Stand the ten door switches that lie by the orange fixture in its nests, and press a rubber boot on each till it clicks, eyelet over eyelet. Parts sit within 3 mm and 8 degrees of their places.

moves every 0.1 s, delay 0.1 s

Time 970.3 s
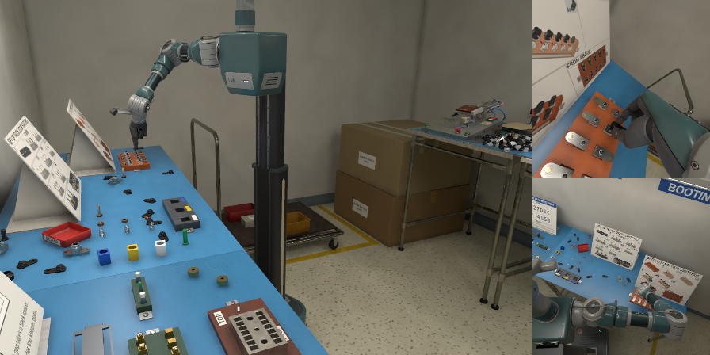C518 R351607691500600499459500591000t516536624i516558625m507545563r490543556l478541551e395505723

R501505499
R501505499
R501505500e493499495
R501505500e492499494
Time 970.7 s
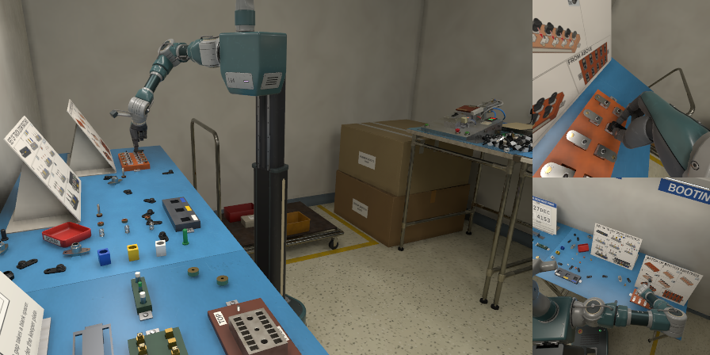C518 R352610691500600499459501591001t516536624i516558625m507545563r490543556l478541551e393505721

R501506499e493499494
R501506499e494501495
R501505500e495501496
R501503500e496501497
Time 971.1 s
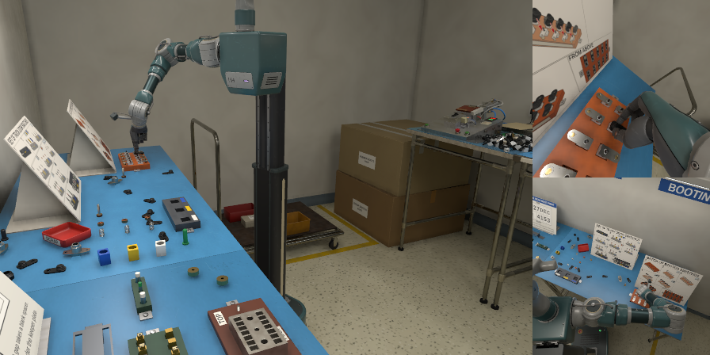C518 R351612691500600499459500591001t516536624i516559625m507545563r490543556l478541551e390505719

R502503500500500499500e496501497
R501504500
hold
hold
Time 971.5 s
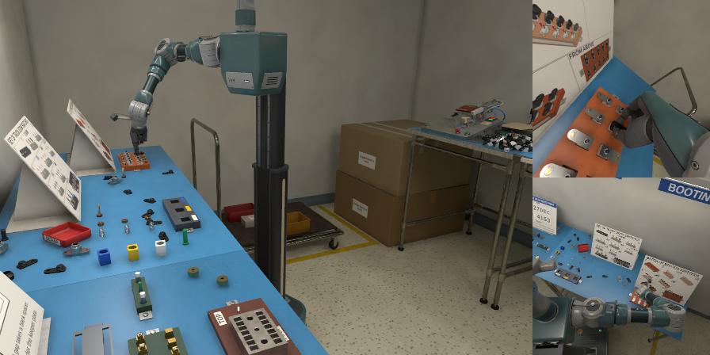C518 R351613691500600499459501591001t516536624i516559625m507545563r490543556l478541551e390505718

R500500500
hold
hold
hold
hold
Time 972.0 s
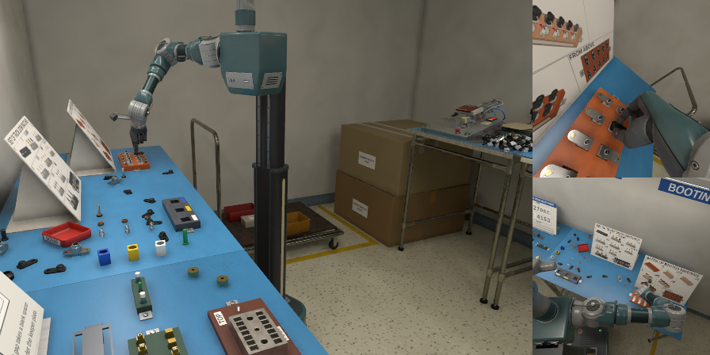C518 R351612691501600499459501591001t515536624i516559625m507545563r490543556l478541551e390505718

R501499499
hold
R501500500
hold
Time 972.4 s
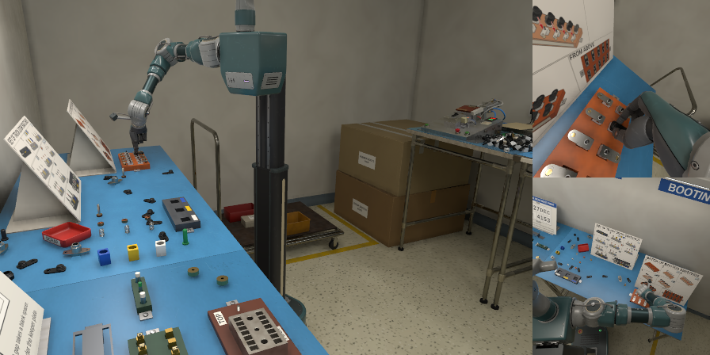C518 R351612691501600499459501591001t515536624i516559625m507545563r490543556l478541551e390505718

R501499499
hold
hold
hold
